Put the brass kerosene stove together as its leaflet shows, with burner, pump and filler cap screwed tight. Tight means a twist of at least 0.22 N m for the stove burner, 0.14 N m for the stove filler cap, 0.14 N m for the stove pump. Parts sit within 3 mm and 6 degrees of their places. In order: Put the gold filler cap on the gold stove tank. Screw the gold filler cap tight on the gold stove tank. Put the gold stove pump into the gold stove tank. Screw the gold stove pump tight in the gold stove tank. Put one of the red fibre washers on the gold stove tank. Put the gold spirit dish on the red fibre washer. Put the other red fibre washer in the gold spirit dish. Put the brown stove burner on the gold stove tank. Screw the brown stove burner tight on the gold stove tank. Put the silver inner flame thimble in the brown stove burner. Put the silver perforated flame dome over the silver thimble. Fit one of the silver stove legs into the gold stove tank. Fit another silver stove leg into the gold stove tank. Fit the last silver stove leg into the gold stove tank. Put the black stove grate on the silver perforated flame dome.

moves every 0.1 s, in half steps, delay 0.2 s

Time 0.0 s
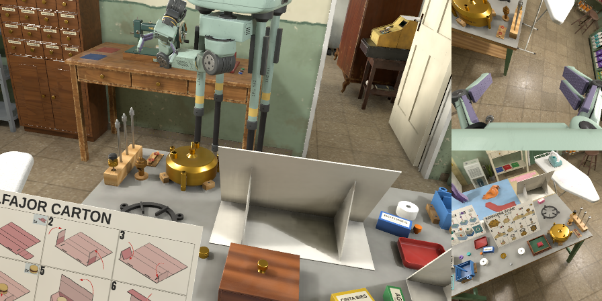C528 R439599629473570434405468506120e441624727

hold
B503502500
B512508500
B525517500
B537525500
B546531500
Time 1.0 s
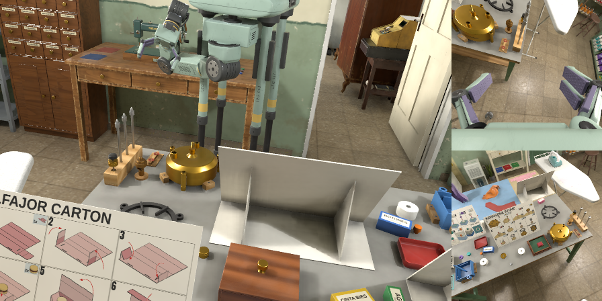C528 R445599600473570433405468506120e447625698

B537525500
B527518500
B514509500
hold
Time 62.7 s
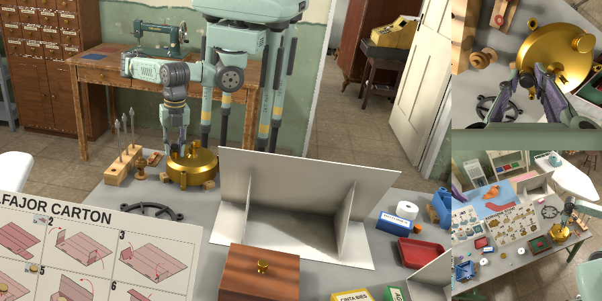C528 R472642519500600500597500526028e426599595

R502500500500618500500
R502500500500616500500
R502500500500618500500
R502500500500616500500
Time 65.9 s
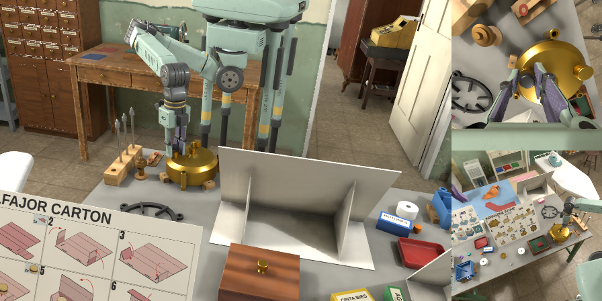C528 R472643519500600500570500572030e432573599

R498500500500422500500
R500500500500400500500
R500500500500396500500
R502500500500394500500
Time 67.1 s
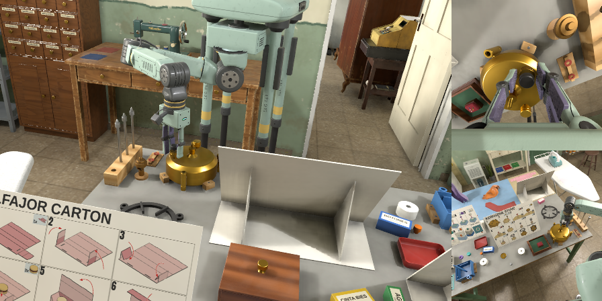C528 R472643519500600500413500549037e427591597

R500500500500404500481
R500500500500440500500
R500500500500486500500
R500500500500544500500
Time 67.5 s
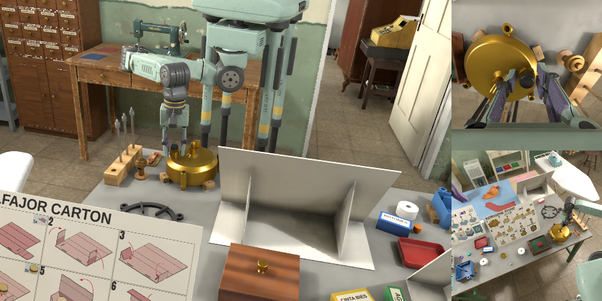C528 R472643519500600500402500482034e426596596

R500500500500588500500
R500500500500610500500
R500500500500616500500
R500500500500614500500
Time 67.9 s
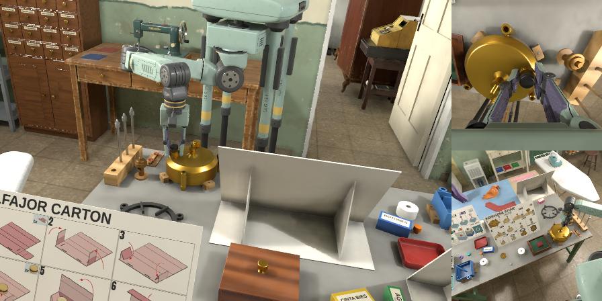C528 R472643519500600500402500519028e427592597

R500500500500614500500e506474504
R500500500500616500500
R500500500500616500500
R500500500500614500500
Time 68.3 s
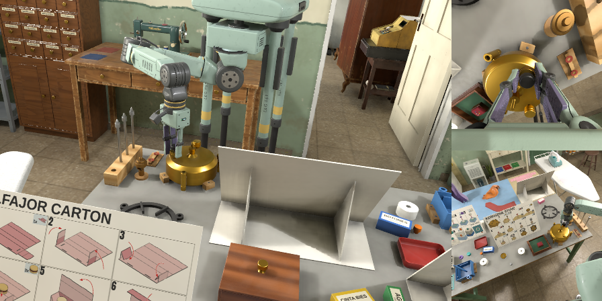C528 R472643519500600500446500584028e428586598

R500500500500610500500
R500500500500572500500
R500500500
hold
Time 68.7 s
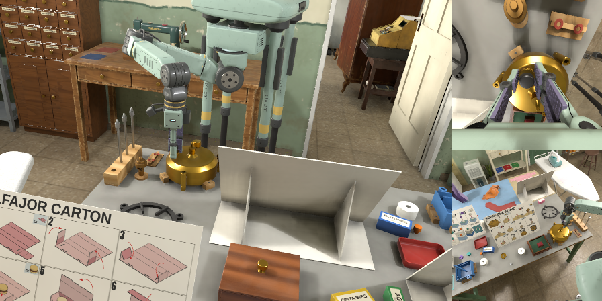C528 R472643519500600500519500598029e430579599

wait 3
R500500502
hold
hold
R500500502500546500500
R500500502500584500500e508478504
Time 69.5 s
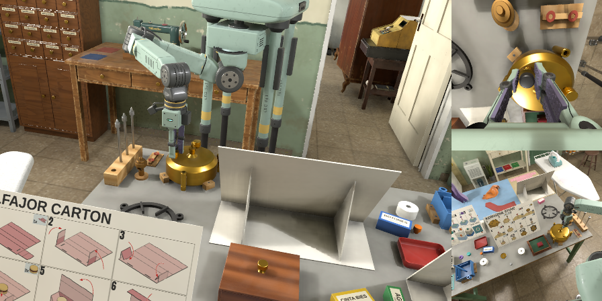C528 R472643519500600500524500597028e430579599

R500500502502570498500
R500500502502530498500
hold
hold
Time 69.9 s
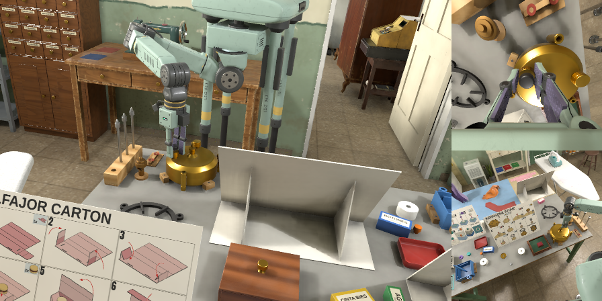C528 R472643519500600500560500580028e431576599

R500500502500502500511
hold
hold
hold
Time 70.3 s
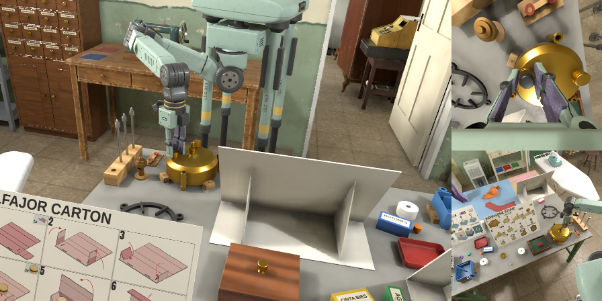C528 R472643519500600500561500579032e431576600

R500498500
R500484500
R500466500
R502446500e504488500
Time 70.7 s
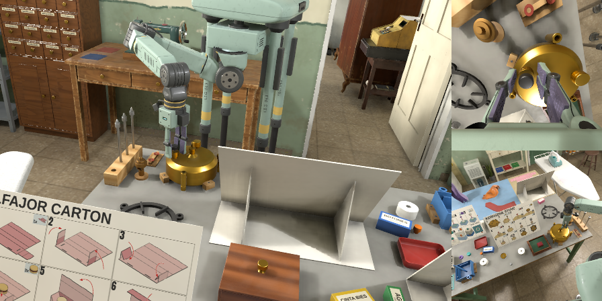C528 R472641519500600500561500579039e431575600

R498434502500494500493e496508500
R482448516500464500500e488526514
R462472530500434500500e482536532
R450490540500414500500e480542544
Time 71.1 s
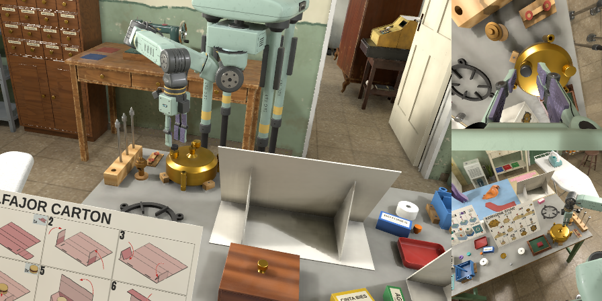C528 R471630520500600500553500584036e431576601

R450498544500408500500e480548546
R454510540502408502500e484544542
R458518536502408502500e492520546
R462530532500408502500e496516544
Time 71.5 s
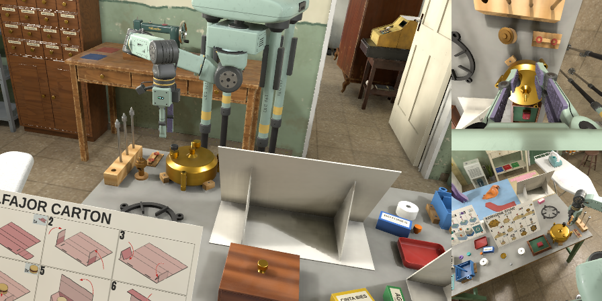C528 R461629529500600499494501600032e427585611

R468538528500408500500e492536536
R474552522500406500500e492544528
R480562516500408500500e496528528
R482562514500414500500e498524522
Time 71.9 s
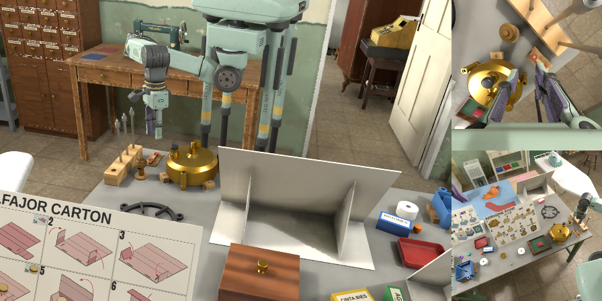C528 R454637534500600500433500575032e425592619

R484558514500418500500e496538518
R488548510500436500500
R494532506500458502500
R498514504500478502500
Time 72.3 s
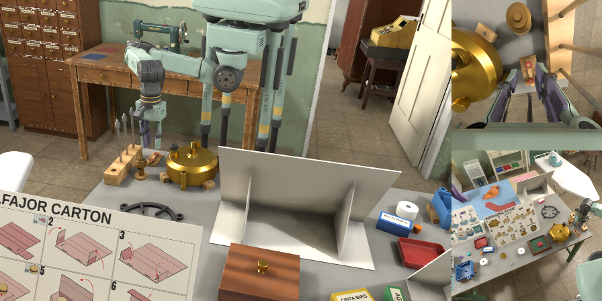C528 R450650537501600500403501525032e424598623

R500504502
hold
hold
R500512500
R500526498
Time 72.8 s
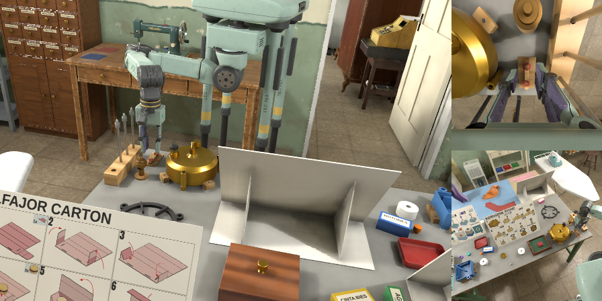C528 R450651537500600500402500519032e424600623

R500538498
R500540500
R500532500
R500522500
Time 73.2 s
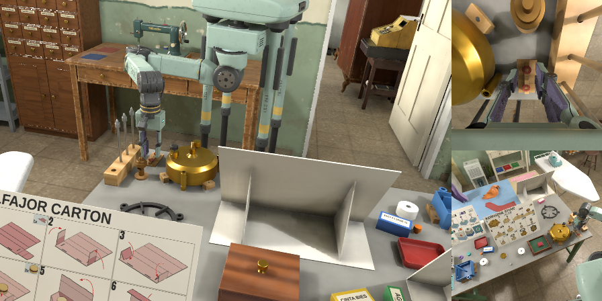C528 R450658537500600500402500519032e424603623

R500510500
hold
hold
R500500500500502500477
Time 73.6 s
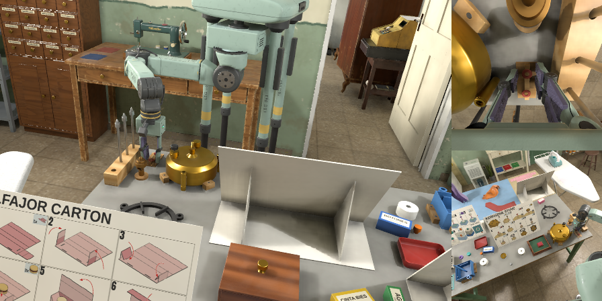C528 R450661537500600500402500519032e424604623

hold
R500500500500500500500
hold
hold
hold
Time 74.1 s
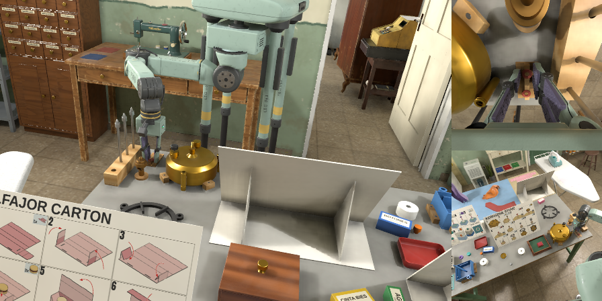C528 R450661537500600500402500520019e424604624

hold
hold
hold
hold
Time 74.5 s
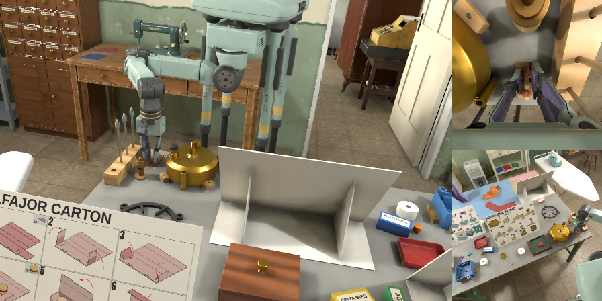C528 R450661537500600500402500520018e424604624

R500486500
R502472498
R516452494
R530438488
R544424484
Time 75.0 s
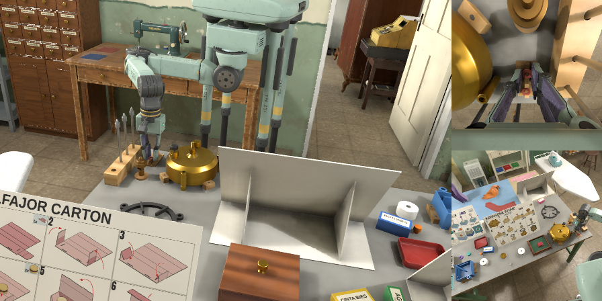C528 R451657537500600500402500520018e424601623

R552418480
R560418478
R566426474
R572436472e512460436
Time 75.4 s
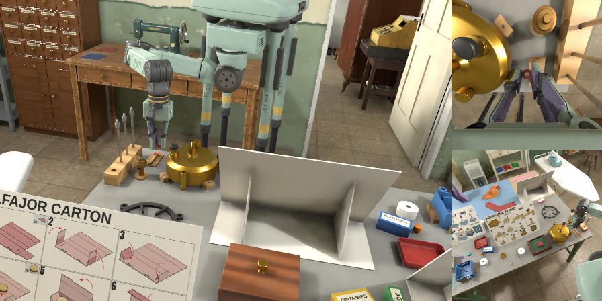C528 R460641534499600500402499520018e425591615

R578446469
R580466469
R574486472
R554502480
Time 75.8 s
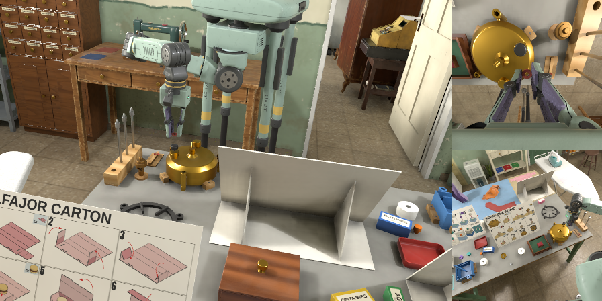C528 R475628528499600500402499520018e428583601

R536506486
R518506494
hold
hold
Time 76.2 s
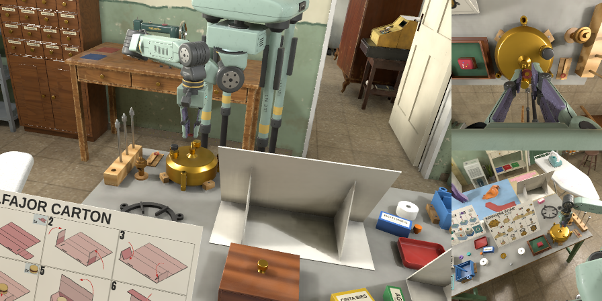C528 R486628524500600500402500520018e430581594

hold
R500512500
R500522500
R500526500
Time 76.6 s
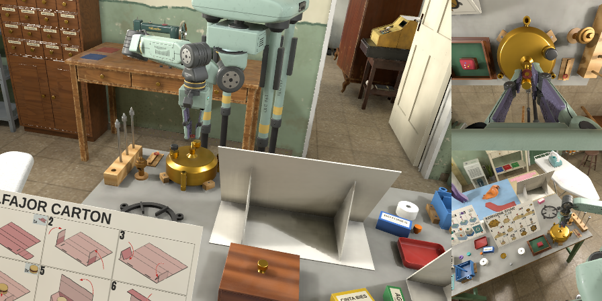C528 R486629524500600500402500520018e430581594

R500522498
R500520500
R500520500
R500522500
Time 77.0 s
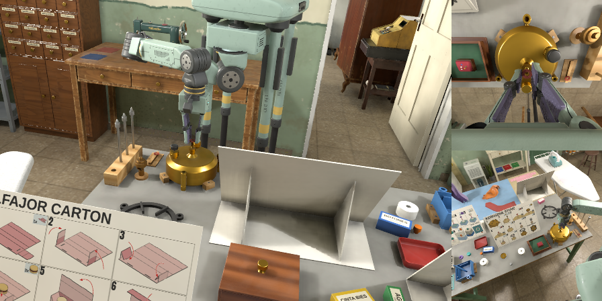C528 R486634524500600500402500520018e430583594

R500522500
hold
hold
R500500500
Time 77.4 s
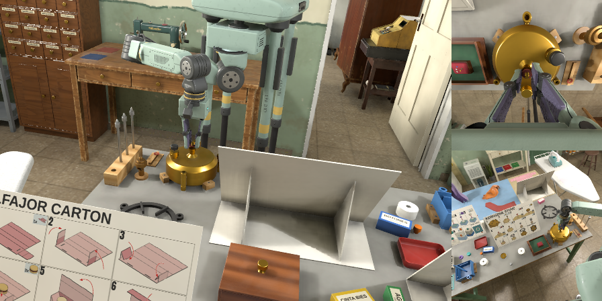C528 R486638524500600500402500520018e429585594

hold
R500500500500500500511
R500500500
hold
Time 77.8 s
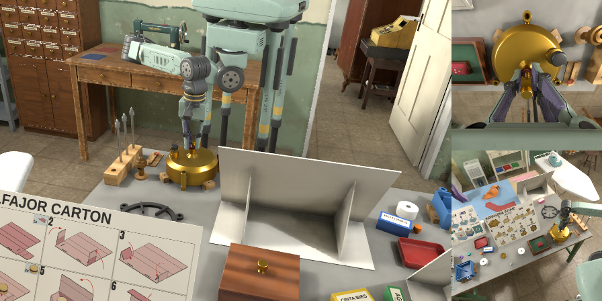C528 R486638524500600500402500520020e429585594

hold
R500498500
R500484500
R502468500
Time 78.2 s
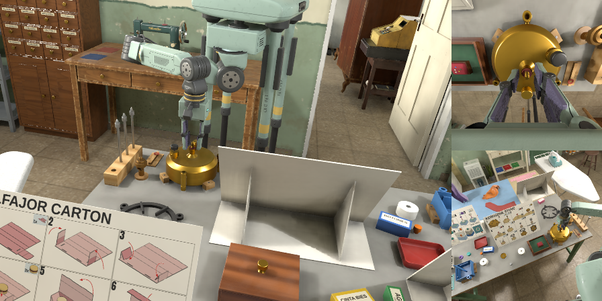C528 R486638524500600500402500520029e429585594

R512448498498498500500
R528438492496494500535
R560452486492486502500
R592476477488480502500e526480440
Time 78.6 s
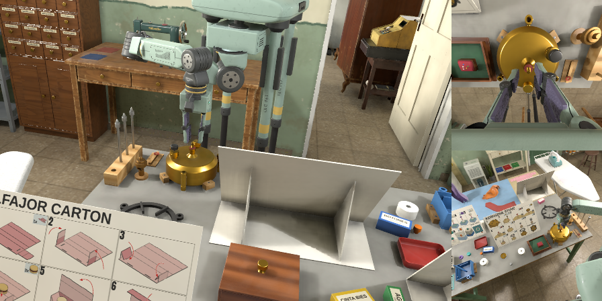C528 R489629523500600498402500518029e431580593

R610492475486476502500e531486426
R612498473484476500500
R612500473484474500500
R614500473484474498500e545492424
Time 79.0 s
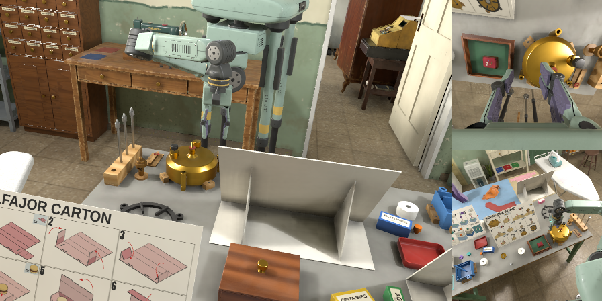C528 R509625519499599489400499503058e437576579

R612500475484476498500e543520414
R614500475482476496500e549524414
R614502473482476496500e555512422
R614500473484476496500
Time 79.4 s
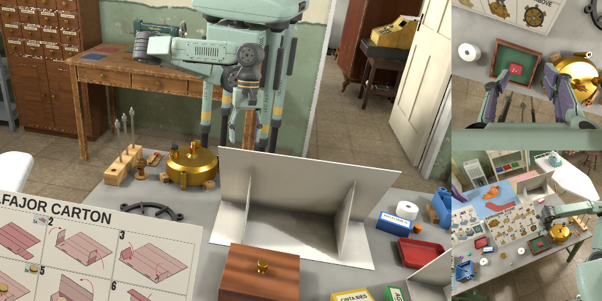C528 R532625514503598478401500485064e448578562

R612500473484476494500
R614500473484474494500
R614502473484474494500
R614504473484474492500
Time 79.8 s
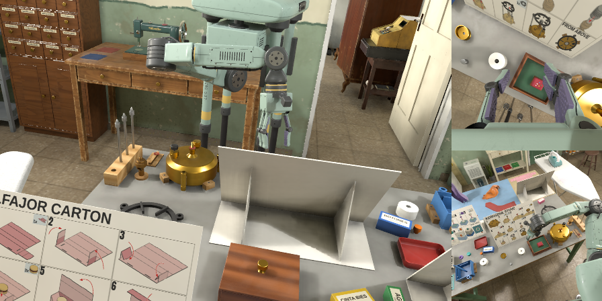C528 R555626509510594469405500468064e462576549

R610516473484476492500
R608526473486478492500
R602542475488480492500
R598554477490482492500
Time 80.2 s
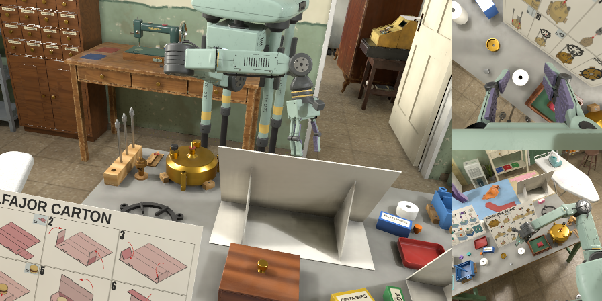C528 R578628504520590462412500452064e477577539

R594564477490484492500
R588568479490486494500
R580568479492486494500
R574566481492488494500
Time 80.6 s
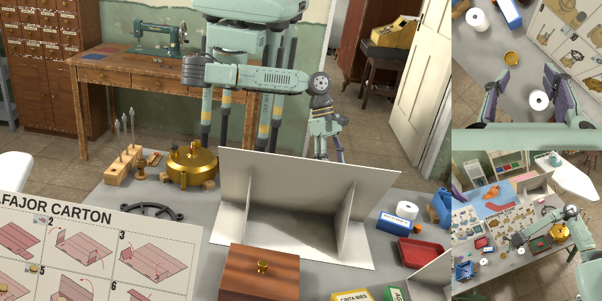C528 R598640500528587459418500443064e490584531

R554550486494492494500
R534532490496494496500
R516516492
hold
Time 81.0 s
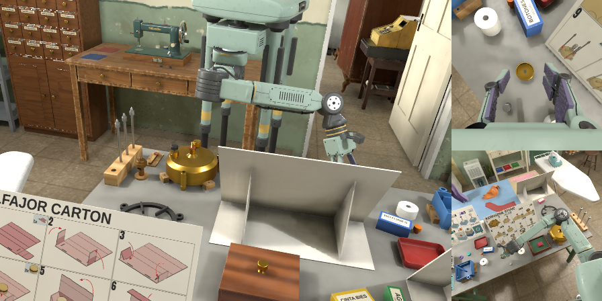C528 R610651497534584458422500437064e500591527

hold
hold
hold
R504510496
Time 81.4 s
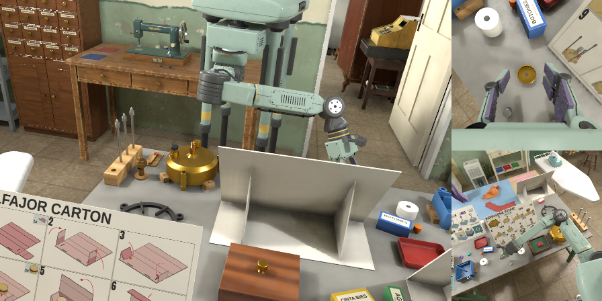C528 R611651497535584458423500437064e500592527

R508524490
R510538490
R506542492
R504534498
R500522500
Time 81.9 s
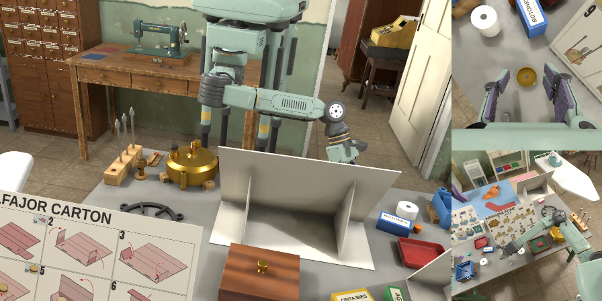C528 R613657495534584458423500437064e502596526

R500510500
hold
R500500500
R500500500500500500472
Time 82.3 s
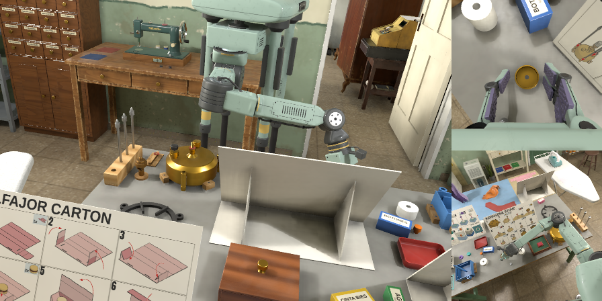C528 R613661495535584458423500437064e502597526

hold
hold
hold
hold
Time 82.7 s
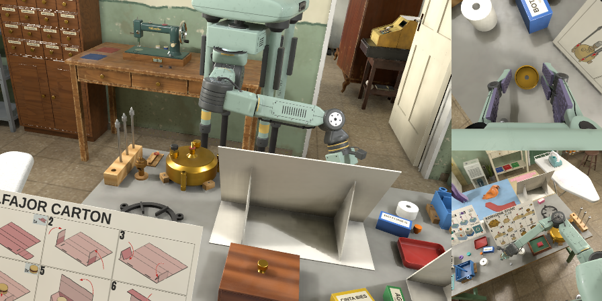C528 R613661495535584458423500437050e502597526

hold
hold
hold
hold
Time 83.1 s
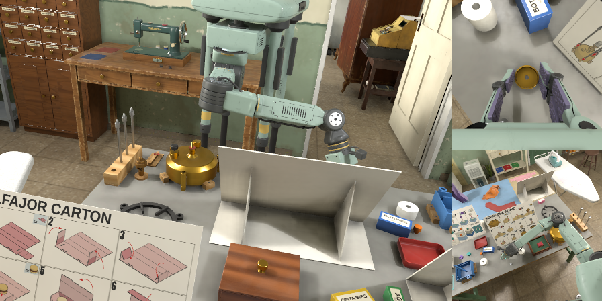C528 R613661495535584458423500437046e502597526

hold
R498484500
R490468502500504500500
R460456508500516500500
R430452516500530500500
